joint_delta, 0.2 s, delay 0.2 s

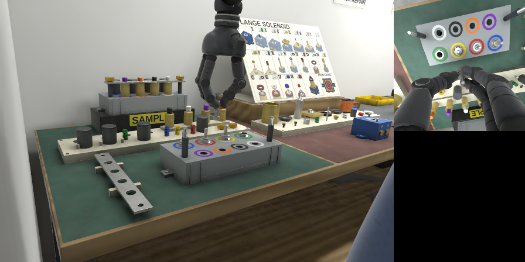R joints 122 26 -113 120 -68 20 107, 640 -46 141, 2 3 -100, 25 97 3, 3, tips 0 -13 175, 15 13 177, -15 13 177. Torso joints 604. Base. Camera 55 386 268, 81 -51 -28, -52 -85 4

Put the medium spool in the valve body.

R505564491579501479516497t500505497i500496498m500495498
